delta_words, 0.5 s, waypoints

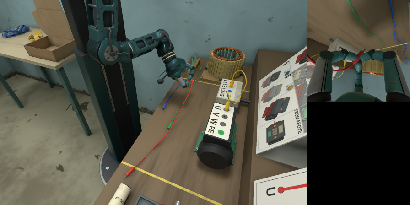R 144 481 704, 58 81 14, 3 -19 98, 11, tips 0 -15 135, 11 6 135, -12 7 135. Base. Camera 1355, -3 65 76, 100 5 0

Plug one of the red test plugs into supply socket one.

R right 149 up 30 away 35 tipnear 25 ccw 19 tipright 10 close 11t500505497i498498499m507492493 B500500500
